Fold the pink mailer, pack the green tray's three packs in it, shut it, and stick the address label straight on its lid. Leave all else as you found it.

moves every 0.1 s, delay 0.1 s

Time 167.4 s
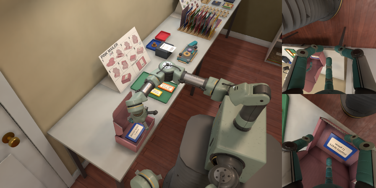C548 R505750422514596525452529417091t500446647i546527647m454527647e540690463 L510730330508593537481538409036t500526647i523487647m478487646e522697244

R546486530t500503500i498499500m502499500
R543491541t500504500e535499543
R539494546500499499500t500505499i493496499m507496499
R533497548500497499500t500501500i499500500m501500500
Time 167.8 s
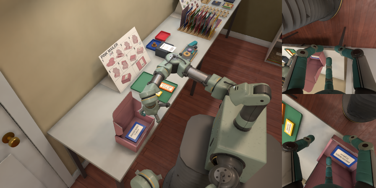C548 R519745429514596525452529417085t500449647i543525647m457525647e550687477 L510730330508593537481538409036t500526647i523487647m478487646e522697244

R526499546500493500500m499501500
R519501543500488500500t500499500
R513503539500483500500
R509504536501480499500i501500500
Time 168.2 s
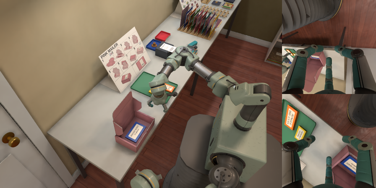C548 R531744448512596526459529413081t500451647i542525647m458524646e565686491 L510730330508593537481538409036t500526647i523487647m478487646e522697243

R507504534501479500500
R507504533500478500500
R507504533500478500500
R507504532500478500500
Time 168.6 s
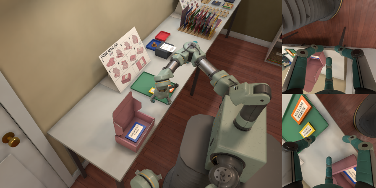C548 R534746461505596529483529406082t500451646i542524647m457524646e576684498 L510730330508593537482538409036t500526647i523487647m478487646e522697244

R507505532500478500500
R506505532500478500500
R506504532500478500500
R506504532501478501500
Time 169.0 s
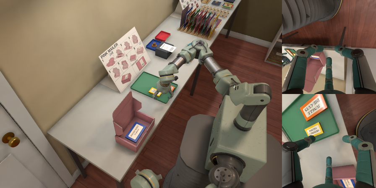C548 R536748473497596529510529405082t500451646i542524647m457525646e589684503 L510730330508593537481538409036t500526647i523487647m478487646e522697244

R507504531500478501500
R507504531500478500500
R507504530500478500500
R507505530501478500500
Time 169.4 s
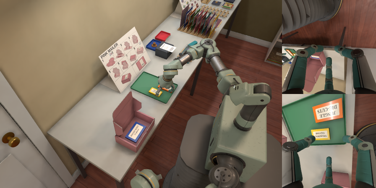C548 R538750485489596527536529411082t500451646i542524647m457525646e603686507 L510730330508593537481538409036t500526647i523487647m478487646e522697244

R507505530500478500500
R507504530500478500500
R507504530500478501500
R508504529500478501500
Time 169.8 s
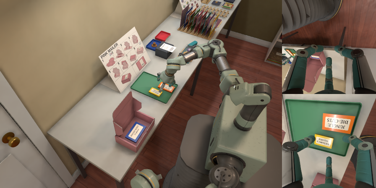C548 R540752496482596523559529425082t500451646i542524647m457525646e615688508 L510730330508593537481538409036t500526647i523487647m478487646e522697244

R508504529500478500500
R508504529501478500500
R506503525501481500500
R504501516500488501500
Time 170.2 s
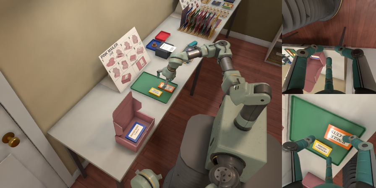C548 R542754505477596517576529441082t500451646i542524647m457525646e625690508 L510730330508593537481538409036t500526647i523487647m478487646e522697244

R502499506
hold
hold
hold
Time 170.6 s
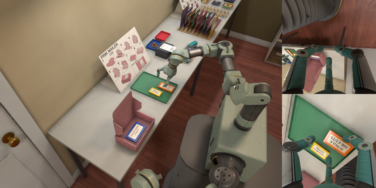C548 R543755510474596514583529452082t500451646i542524647m457525646e628690508 L510730330508593537481538409036t500526647i523487647m478487646e522697244

R501499499
hold
R501499498
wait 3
R501511499
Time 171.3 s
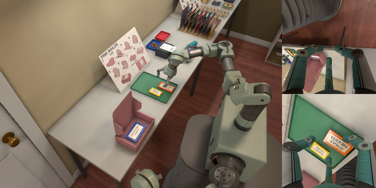C548 R543755510474596514583529452082t500451646i542524647m457525646e628690508 L510730330508593537481538409036t500526647i523487647m478487646e522697244

R500522498
R500528498
R500524499
R501520499
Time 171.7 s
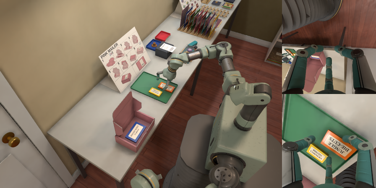C548 R543761510475596514583529452082t500451646i542524647m457525646e627692508 L510730330508593537481538409036t500526647i523487647m478487646e522697244

R501517499
R501511499
hold
hold
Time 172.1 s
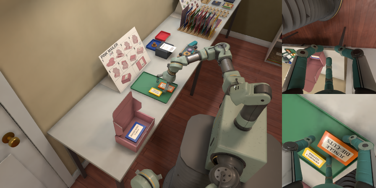C548 R543768509474596514583529452082t500451646i542524646m458524646e626694508 L510730330508593537481538409036t500526647i523487647m478487646e522697244

hold
hold
Rt500508500i492496500m508496500
R502502500t500512500i489495500m511494500
Rt500504500i496499500m503499500
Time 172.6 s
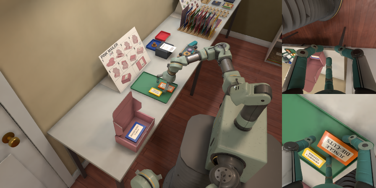C548 R543768509475596514583529452075t500455646i540522646m460522646e625694508 L510730330508593537481538409036t500526647i523487647m478487646e522697244

Rt500508498i488494498m511494498
Rt500519495i475487492m524487492
Rt500530489i463480482m537479482
Rt500525490i462482481m538482481
